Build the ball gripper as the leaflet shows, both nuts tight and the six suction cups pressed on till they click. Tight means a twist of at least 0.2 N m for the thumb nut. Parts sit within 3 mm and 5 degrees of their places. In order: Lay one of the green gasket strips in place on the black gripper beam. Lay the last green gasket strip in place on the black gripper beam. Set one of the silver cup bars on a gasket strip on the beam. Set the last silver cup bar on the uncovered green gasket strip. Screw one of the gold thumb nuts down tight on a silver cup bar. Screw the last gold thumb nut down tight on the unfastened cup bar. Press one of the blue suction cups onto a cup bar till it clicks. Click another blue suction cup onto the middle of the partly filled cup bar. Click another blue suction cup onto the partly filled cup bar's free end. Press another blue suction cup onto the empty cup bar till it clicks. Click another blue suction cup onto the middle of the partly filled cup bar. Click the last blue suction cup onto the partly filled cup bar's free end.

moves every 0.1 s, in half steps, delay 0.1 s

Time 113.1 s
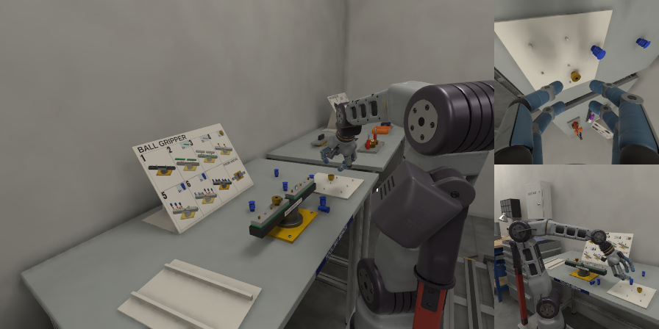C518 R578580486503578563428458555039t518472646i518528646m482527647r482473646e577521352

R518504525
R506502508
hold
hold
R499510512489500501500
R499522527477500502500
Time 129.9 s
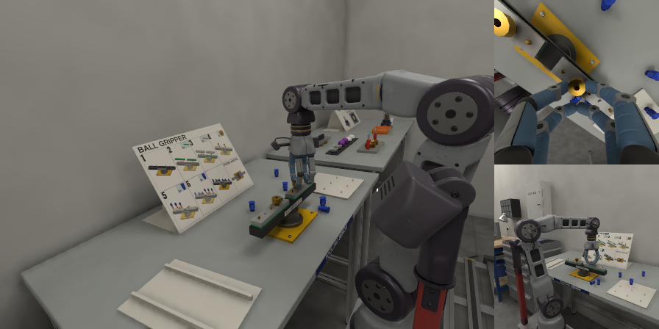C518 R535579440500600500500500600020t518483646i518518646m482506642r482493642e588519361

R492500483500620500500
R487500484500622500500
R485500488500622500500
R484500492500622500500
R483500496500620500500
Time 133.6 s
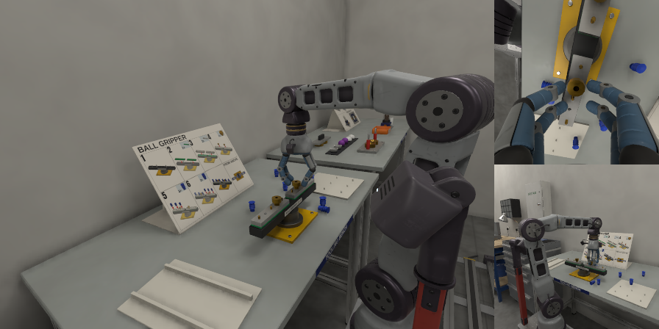C518 R532579444500600500404500527030t518477647i518523646m482523646r482477647e585519365

R482500499500380500500
R481500493500380500500
R484500492500380500500
R486500488500380500500
R489500485500380500500
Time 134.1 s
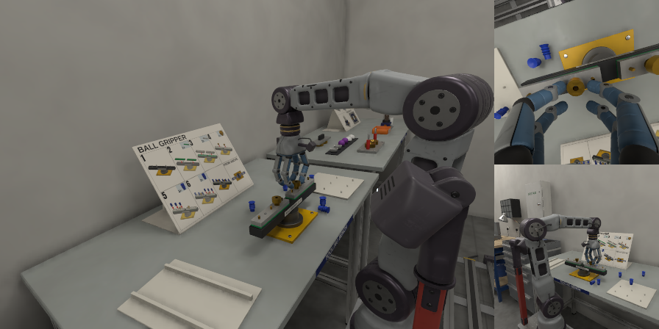C518 R527579443501600500430500429030t518477647i518523646m482523646r482477647e585518367

R494500482500380502500
R497500481498378501500
R501500482500378500500
R504500484500388500500
R505500489500428500500
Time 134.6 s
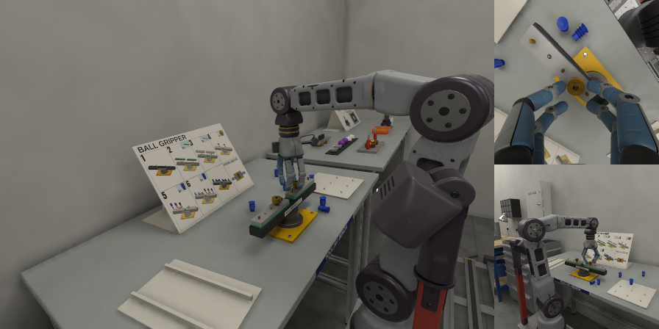C518 R526579438500600500528500404030t518477647i518523646m482523646r482477647e587519366

R501500496500470500500
hold
hold
R500500500500506500500t500502500m500499500r500502500
R500500502500514500500t500505500i500496500m500495500r500505500
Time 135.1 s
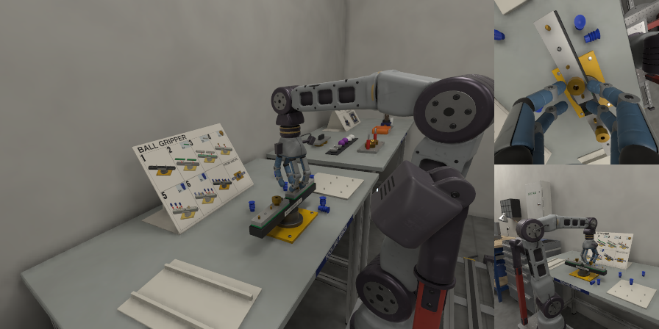C518 R527579437500600500549500413030t518477647i518523646m482523646r482477647e588519365

R497500505500540500500t500505500r500505500
R495500511500570500500t500501500m500495500r500505500
R498500514500598500500i500496501m500496500
R502500517500614500500
R504500517500620500500t500509497i500491497m500491497r500510496
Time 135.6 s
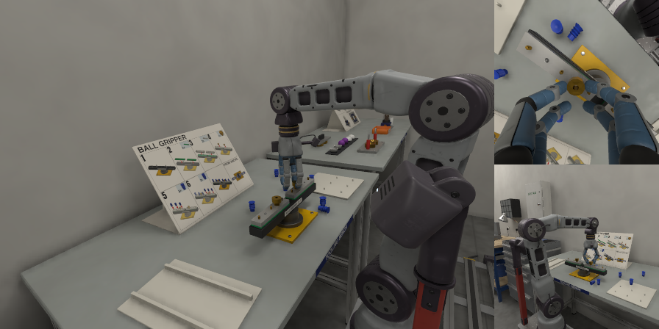C518 R526578440500600500495500400024t518479647i518519647m482517647r482483647e586519366

R508502518500620500500t500517494i500482492m500482492r500519492
R511502515500620500500t500520492i500476488m500479489r500522489
R514500512500622500500t501516494i500479491m500487494r500513494
R516500508500622500500i500481493m500492497r500509497
R517500504500620500500t501514496i500484494m500494498r500507498
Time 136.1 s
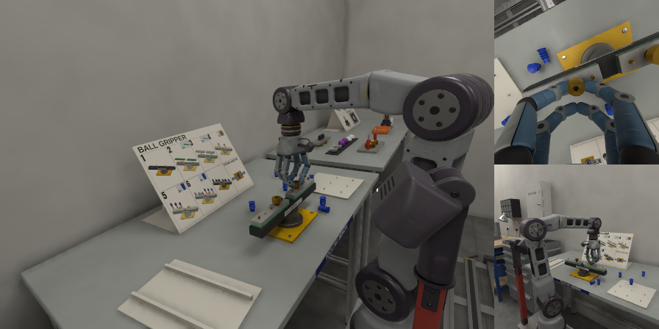C518 R529579444500600500410500456019t518482646i518518646m482506642r482495642e584518367

R518500501500620500500t500512496i500485494m500495498r500505498
R517500496500622500500t500510497i500487495m500497499r500503499
R517500492500622500500t500508497i500490497m500499500r500499500
R515500489500620500500t500506498i500493498m500502501r500497501
R514500487500620500500t500505498i500495498m500504501r500496501
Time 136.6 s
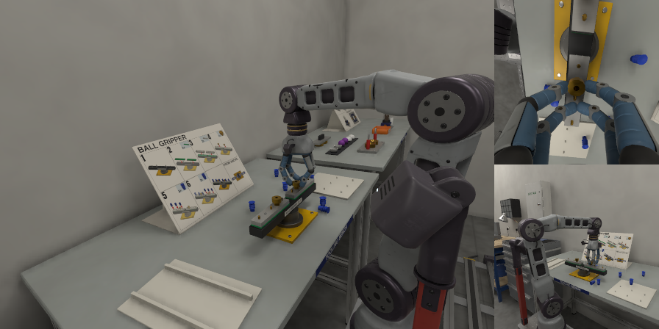C518 R533579443500600500418500558020t518482647i518519647m482507643r482493644e585519365

R510500484500622500500t500504499i500496499m500505502r500496502
R506500483500622500500t501503499
R502500482500620500500t501504498i500492497m500501500r500499500
R499502481500620500500r500501499
R494500482498622500500t500505499i500493498
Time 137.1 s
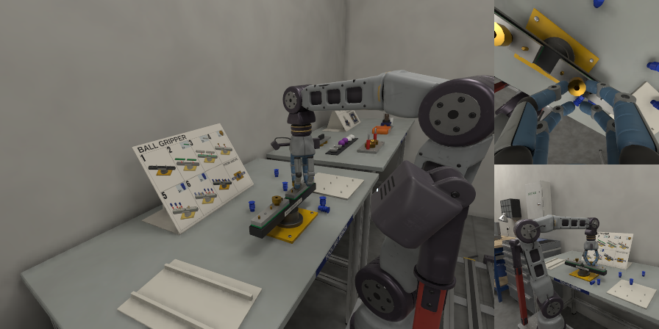C518 R535579439500600500511500599021t519482647i518519647m482512645r482490645e588519361

R492500483498622500500t500507498i500489497m500496499r500504499
R487500484500620500500t500510497i500485495m500492497r500508497
R486500488500620500500r500506498
R484500492500622500500t500508497i500489496m500498499r500502499
R483500496500622500500t500506498i500492497m500501500r500498500
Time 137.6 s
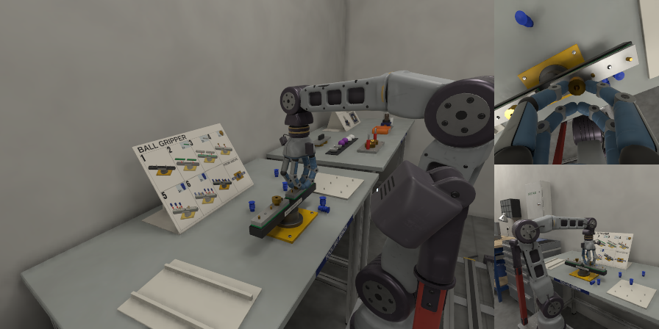C518 R532579435500600499592500539020t519483647i518519646m482507643r482494643e590520360

R482500499500622498500t500504498i500494498m500503501r500497501
R483500504500620500500t500504499i500495499m500504502r500496502
R484502506500614500500i500494498m500502501r500498501
R491500504500574500500t500507498i500491497m500499500r500501500
R496500501500530500500
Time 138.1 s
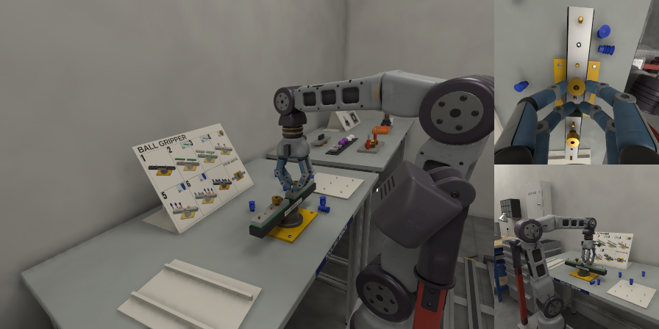C518 R528579436500600500581500441021t518482647i518519646m482511645r482491645e589519363

R500500500t500506498i500493498m500499500r500501500
Ri501494498m500501500r500499500
Rt500504499i500496499
Rt500501500i500499500m500501500r500499500
R500500498500498500500t500499500i500501500m500499500r500501500
R500500498500496500500m500501500r500499500
R502502499500488500500t500499500i500501500
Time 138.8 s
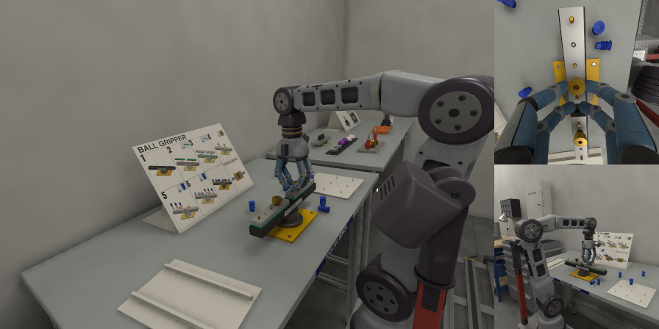C518 R528579436500600500578500437023t518481647i518519647m482510644r482491644e589519363

R505502497500460500500i500501500m500502500r500498500
R509500496500430500500t500497500i500503500m500503500r500497500
R514500495500402500500t500495499i500505500m500509501r500491501
R517500496500388500500i500505500m500510502r500489502
R518500501500380500500t500499500i500503500
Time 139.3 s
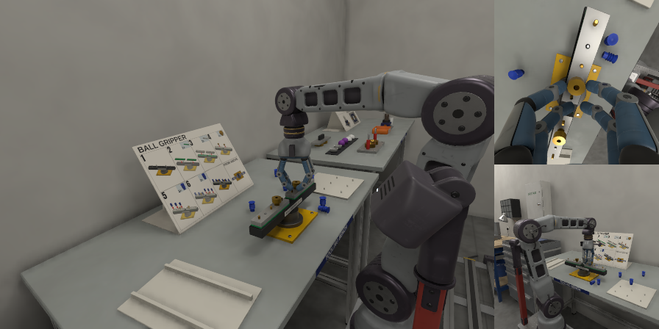C518 R530579435500600500597500478029t518477647i518522647m482514645r482487645e590519362

R519500505500380500500t500501500i500501500m500505501r500494501
R516500508500380500500i500498500
R514500512500380500500t500501500
R511500515500378500500
R508500517500378500500
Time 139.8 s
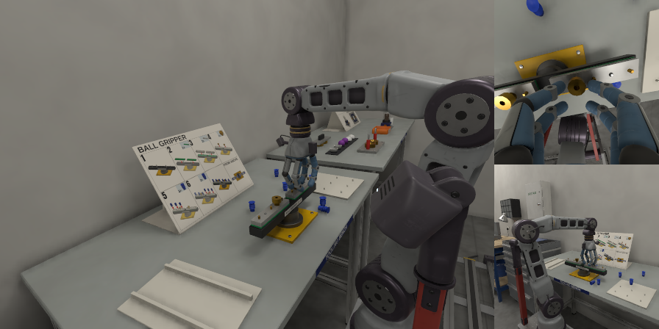C518 R534579436500600500567500574031t518476647i518524647m482522646r482477646e590520360

R506500518500378500500
R501500519500380500500
R498500518500380500500
R494500517500380500500
R490500516500378500500
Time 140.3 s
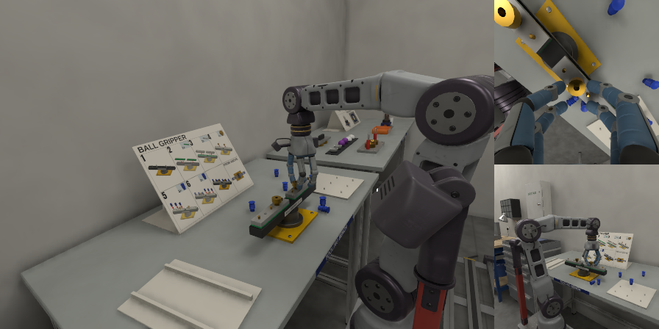C518 R535579441500600499468501595031t518477647i518523647m482523646r482477646e587519362

R486500513500378500500
R483500510500378500500
R482500506500380500500
R481500501500380500500
R482500498500380500500
